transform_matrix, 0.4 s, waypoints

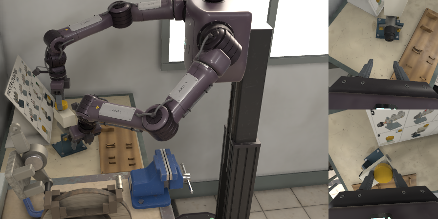R 635 -181 1000, 0 0 -100, -8 -100 0, 51. L 546 29 930, 21 -42 -88, -89 -46 0, 56. Base. Camera 422 1439 1880, -12 -86 -49, -99 13 2
right matrix: 0.997 -0.076 0.000 0.635 -0.076 -0.997 -0.002 -0.181 0.000 0.002 -1.000 1.000; gripper: 0.051
left matrix: 0.403 -0.890 0.214 0.546 -0.786 -0.457 -0.417 0.029 0.468 0.000 -0.883 0.930; gripper: 0.056
base: 0.000 0.000 0.000

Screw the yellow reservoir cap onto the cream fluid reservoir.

right matrix: 0.621 -0.784 0.008 0.635 -0.784 -0.621 -0.003 -0.181 0.007 -0.004 -1.000 0.997; gripper: 0.041
left matrix: 0.412 -0.887 0.211 0.547 -0.788 -0.463 -0.407 0.029 0.458 0.002 -0.889 0.930
